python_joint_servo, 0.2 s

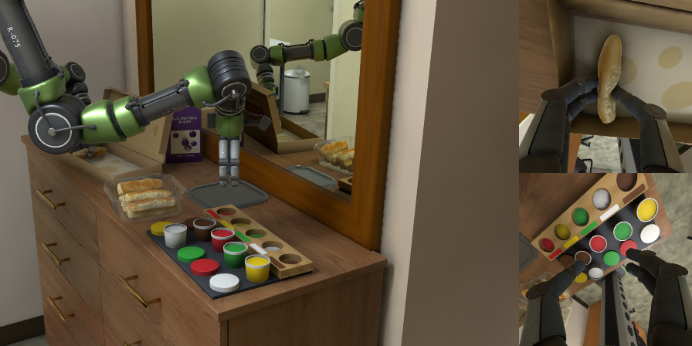R joints 38 12 101 42 -108 105, 475 -439 1098, 0 0 -100, -61 -79 0, 58, tips 0 -38 145, 12 37 146, -12 37 146. L joints 27 17 64 37 -97 69, 520 366 925, 0 0 -100, 10 -99 0, 16, tips 0 16 146, 12 -18 147, -12 -17 147. Torso joints 840. Base. Camera -336 -1530 1588, 60 73 -34, 78 -63 2
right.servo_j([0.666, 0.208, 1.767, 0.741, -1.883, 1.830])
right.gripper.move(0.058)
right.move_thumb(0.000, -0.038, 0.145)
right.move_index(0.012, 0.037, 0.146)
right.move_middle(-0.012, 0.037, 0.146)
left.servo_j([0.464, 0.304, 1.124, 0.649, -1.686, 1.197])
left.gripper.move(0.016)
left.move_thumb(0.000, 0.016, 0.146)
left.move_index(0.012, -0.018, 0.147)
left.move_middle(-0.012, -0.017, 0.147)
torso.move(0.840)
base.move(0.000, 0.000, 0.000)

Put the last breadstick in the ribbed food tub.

right.move_index(0.012, 0.036, 0.147)
right.move_middle(-0.012, 0.036, 0.147)
left.servo_j([0.463, 0.302, 1.134, 0.649, -1.692, 1.202])
left.gripper.move(0.000)
left.move_thumb(0.000, 0.013, 0.145)
left.move_index(0.012, -0.015, 0.147)
left.move_middle(-0.012, -0.015, 0.147)
